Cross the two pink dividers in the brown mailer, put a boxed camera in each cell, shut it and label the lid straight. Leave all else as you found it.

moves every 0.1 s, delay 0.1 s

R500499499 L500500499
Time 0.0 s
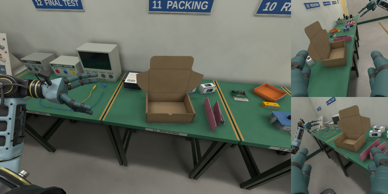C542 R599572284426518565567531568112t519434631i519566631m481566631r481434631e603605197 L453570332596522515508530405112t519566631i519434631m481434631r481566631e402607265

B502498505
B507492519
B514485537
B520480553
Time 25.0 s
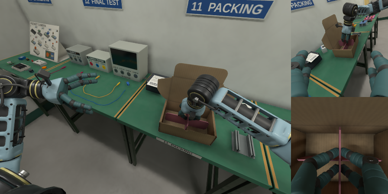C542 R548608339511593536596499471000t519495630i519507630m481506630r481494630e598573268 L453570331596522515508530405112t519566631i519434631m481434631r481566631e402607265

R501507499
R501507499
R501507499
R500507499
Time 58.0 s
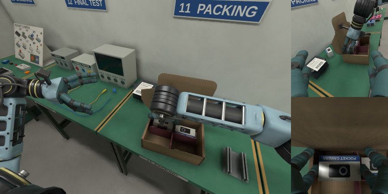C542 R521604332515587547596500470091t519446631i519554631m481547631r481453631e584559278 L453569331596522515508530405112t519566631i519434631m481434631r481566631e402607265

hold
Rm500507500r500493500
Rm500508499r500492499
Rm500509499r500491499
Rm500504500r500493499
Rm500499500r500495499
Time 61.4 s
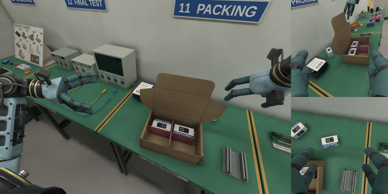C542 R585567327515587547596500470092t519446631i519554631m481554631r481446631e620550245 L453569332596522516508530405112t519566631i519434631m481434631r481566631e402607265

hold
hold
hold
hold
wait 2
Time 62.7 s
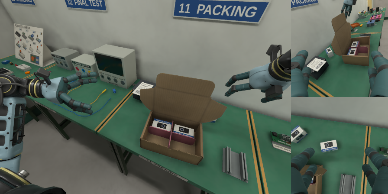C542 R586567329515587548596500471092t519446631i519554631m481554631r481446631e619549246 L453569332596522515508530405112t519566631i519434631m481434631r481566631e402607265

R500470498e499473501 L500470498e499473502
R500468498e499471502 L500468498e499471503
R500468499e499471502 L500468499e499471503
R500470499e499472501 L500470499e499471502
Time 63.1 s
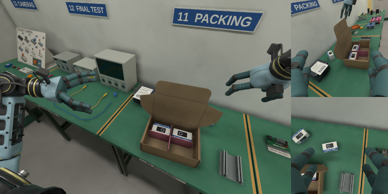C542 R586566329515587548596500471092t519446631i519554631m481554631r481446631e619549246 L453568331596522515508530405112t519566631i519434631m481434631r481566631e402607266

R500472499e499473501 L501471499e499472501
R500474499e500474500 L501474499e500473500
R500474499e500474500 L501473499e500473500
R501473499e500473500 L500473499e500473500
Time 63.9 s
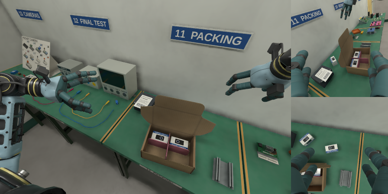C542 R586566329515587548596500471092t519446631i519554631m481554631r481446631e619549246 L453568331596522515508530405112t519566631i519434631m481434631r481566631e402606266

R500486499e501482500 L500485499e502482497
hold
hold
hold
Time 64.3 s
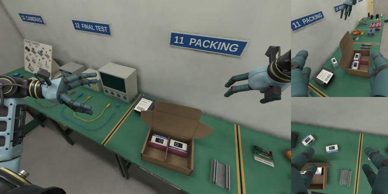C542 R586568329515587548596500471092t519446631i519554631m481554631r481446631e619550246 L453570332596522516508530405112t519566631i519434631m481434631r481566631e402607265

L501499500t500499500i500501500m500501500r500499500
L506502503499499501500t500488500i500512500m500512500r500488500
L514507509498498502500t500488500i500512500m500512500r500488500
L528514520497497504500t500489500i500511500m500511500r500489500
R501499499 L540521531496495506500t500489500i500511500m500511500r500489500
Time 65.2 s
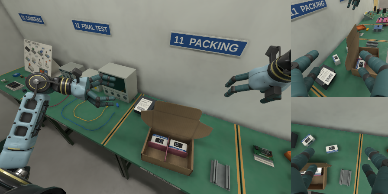C542 R586567329515587548596500471092t519446631i519554631m481554631r481446631e619550246 L471580347593532520512523404070t519542631i519456631m481456631r481544631e402603275

L557535543494492508500t500498500i500503500m500503500r500497500e521494539
L558538539493491509500t500488499i500517498m500517498r500483498e528498537
L559541533492490511500t500503500i500497500m500497500r500503500e533501534
L560544528491489512500t500504500e538502532
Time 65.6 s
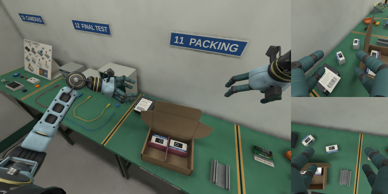C542 R586567329515587548596500471092t519446631i519554631m481554631r481446631e619550246 L490592361588541524518517403050t519534631i519467631m481467631r481533631e410602288

L560547523490488513500e542503529
L561549519490487514500e547503526
L561550516490487514500e552503524
L561551515489487514500e558500523
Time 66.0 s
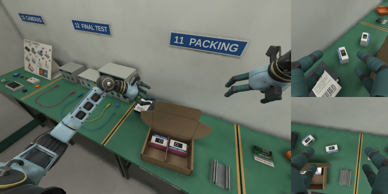C542 R586567329515587548596500471092t519446631i519554631m481554631r481446631e619549246 L509609369578556528528509405063t519540631i519461631m481461631r481539631e425603297

L561551515489487514500e563496521
L560551515489487515500e568491520
L558550514490487514500e570486516
L552548513491489512500e569481513
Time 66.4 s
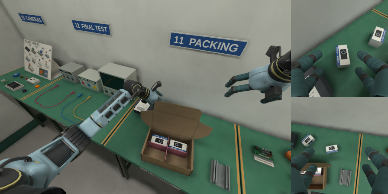C542 R586567329515587548596500471092t519446631i519554631m481554631r481446631e619550246 L528626375563571530541502409063t519540631i519460631m481460631r481539631e445601304

L539540510495492508500
L525530507498496505500
L512518503
hold
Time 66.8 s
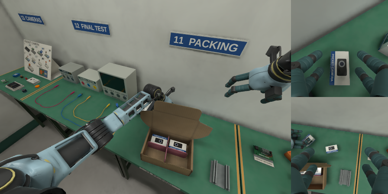C542 R585568329515587548596500471092t519446631i519554631m481554631r481446631e618549245 L540639379554579529548500412063t519540631i519460631m481460631r481539631e459597305

hold
hold
hold
hold
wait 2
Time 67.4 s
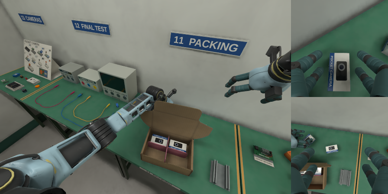C542 R586567329515587548596500471092t519446631i519554631m481554631r481446631e619550246 L541641379554579530548501412063t519540631i519460631m481460631r481539631e460597305

L498498498
hold
hold
L499499499
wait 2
L499501499499502500500t500499500i500501500m500501500r500499500
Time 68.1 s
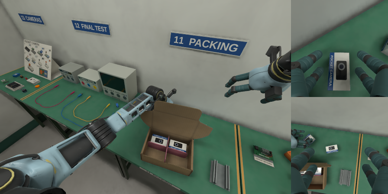C542 R586567329515587548596500471092t519446631i519554631m481554631r481446631e619550246 L541640379554579530548501412063t519540631i519460631m481460631r481540631e460597305

L499504499499504500500t500495499i500507499m500507499r500493499
L500509499499508501500t500499500i500501500m500501500r500499500
L500513500499511502500t500499500
L500512500499511502500t500501500i500498500m500498500r500502500
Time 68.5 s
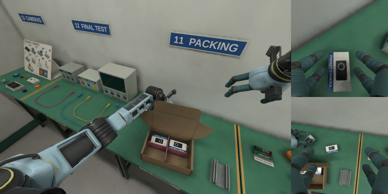C542 R586567329515587548596500471092t519446631i519554631m481554631r481446631e619550246 L541643379555580525542500409059t519538631i519463631m481463631r481537631e462595306

L500510499499508502500
L499505499500505501500
L499502498
L499500498500501500500
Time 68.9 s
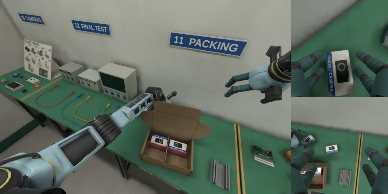C542 R586567329515587548596500471092t519446631i519554631m481554631r481446631e619550245 L542646379555581520534500406060t519538631i519462631m481462631r481538631e465592307

hold
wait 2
Lm500510500r500490500
hold
Lm500510500r500490500
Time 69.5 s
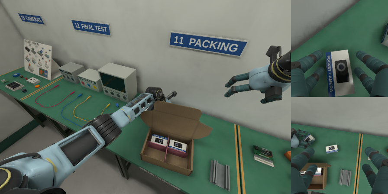C542 R586567329515587548596500471092t519446631i519554631m481554631r481446631e619550245 L542646379555581520534500406060t519538631i519462631m481466631r481534631e465592307

Lm500509500r500491500
Lm500509500r500491500
hold
L498499499m500509499r500491499
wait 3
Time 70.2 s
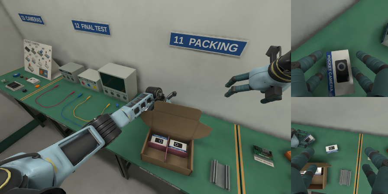C542 R586567329515587548596500471092t519446631i519554631m481554631r481446631e619550246 L542646379555581520534500406060t519538631i519462631m481470632r481530632e465592307

R498506501499500500500t500497500i500503500m500503500r500497500 L498490499
R497515504498499501500 L495479498
R495532510495498501500i500502500r500497500 L482463495500501500500
R493546515493496501500t500499500 L467451492500503500500
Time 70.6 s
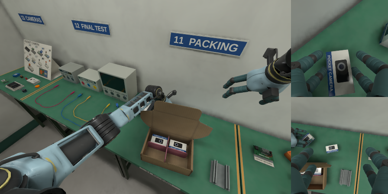C542 R585572330514588546596500471097t519444631i519557631m481556631r481444631e618551246 L540641379555581520534500406060t519538631i519462631m481470632r481530632e461593307

R491559519492495502500 L453443488500504499500e452510502
R490566521491495502500 L445439487500505499500
R491570521491494502500 L442438486500506499500
R491571522490494502500 L441438485500506500500
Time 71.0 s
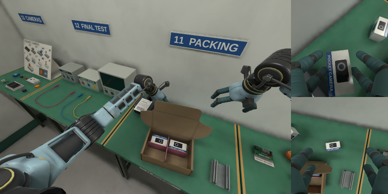C542 R583592337509592537597499477098t519443631i519557631m481557631r481443631e615558252 L524622375557580518530500405060t519538631i519462631m481470632r481530632e445595308

R491572522490494502500 L439440484500507500500
R491571522491494502500 L437445481499510500500e458489499
R491571522491494502500 L432459475499515500500e456493493
R492571521491494502500 L430476469499520500500
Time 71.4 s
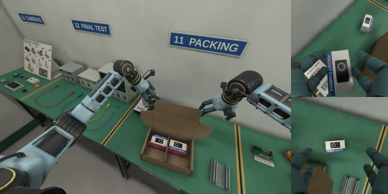C542 R580616344505596526599499484098t519443631i519557631m481557631r481443631e608566260 L504604369559580512521500402060t519538631i519462631m481469632r481530632e429593307

R492568520492495502500 L431500463500526500500
R494563518493496501500 L435519459500530500500
R496551513496497501500 L442535455499532500500
R498537508 L451542451499533501500e467508470
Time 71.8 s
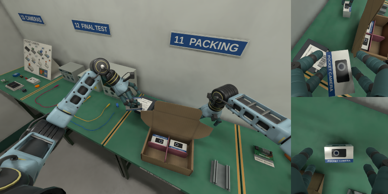C542 R578637351502599517599500489098t519443631i519557631m481557631r481443631e598573268 L483607356560580495491501400060t519538631i519462631m481469632r481530632e414594299

R500521503 L473543445499531501500e478511472
L497538440500528501500
L527527440499520501500
L549515444499513500500
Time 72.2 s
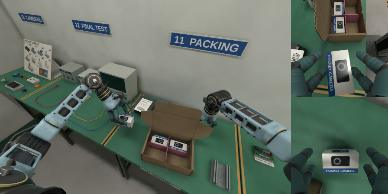C542 R578642352501599517599500490098t519443631i519557631m481557631r481443631e596575269 L479620338555581477461500408060t519538631i519462631m481469632r481530632e408598290

L565505449
L572500454500503500500e534521506
R500499499 L573497456e541521508
L569498459
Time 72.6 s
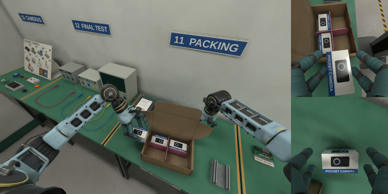C542 R578643352501599517599500489098t519443631i519557631m481557631r481443631e595575269 L500622323552581474456500410060t519538631i519462631m481469632r481530632e416604291

L554502469
L536507481
L519507490
hold
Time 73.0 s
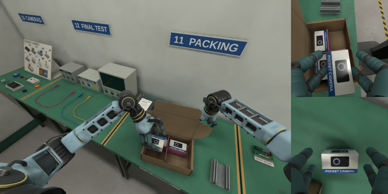C542 R577642352501599517599501489098t519443631i519557631m481557631r481443631e595575269 L514624315552581474455500411060t519538631i519462631m481469632r481530632e425607292

hold
hold
L500500499
hold
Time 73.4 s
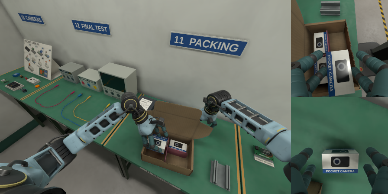C542 R577642352501599517599500489098t519443631i519557631m481557631r481443631e595575269 L515624315553581474456500410060t519538631i519462631m481469632r481530632e425607292

hold
hold
L500500499
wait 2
L501505499500499500500
L501511498500498500500
L501519498
